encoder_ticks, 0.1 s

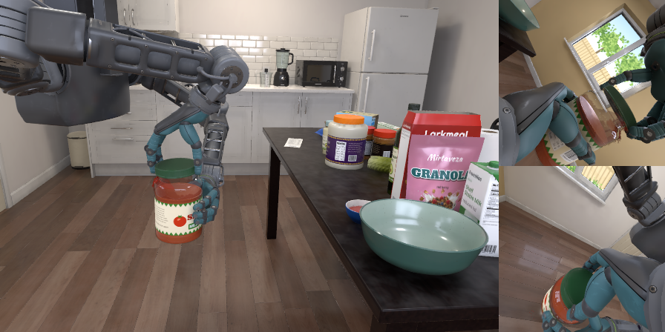R joints 111 48 -115 91 123 -110 -145, 456 -302 205, 2 0 -100, -99 -10 -2, 78, tips 15 1 124, 21 93 125, 4 94 125, -12 89 122. L joints 65 3 -104 73 75 22 89, 459 -293 129, -37 -93 8, -93 37 6, 93, tips 8 8 124, 18 -100 125, 2 -100 126, -13 -101 122. Torso joints 351. Base. Camera 768 -914 423, -24 92 -30, 97 26 2
3306,2598,736,3088,3452,793,401,78,15,1,124,21,93,125,4,94,125,-12,89,122,2784,2082,868,2879,2904,2303,3063,93,8,8,124,18,-100,125,2,-100,126,-13,-101,122,351,0,0,2048

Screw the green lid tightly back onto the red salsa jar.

3295,2608,735,3078,3474,811,456,62,17,49,115,20,64,124,5,78,124,-11,83,122,2773,2087,888,2888,2916,2292,3028,78,17,-43,124,20,-72,128,4,-81,124,-12,-96,123,351,0,0,2048
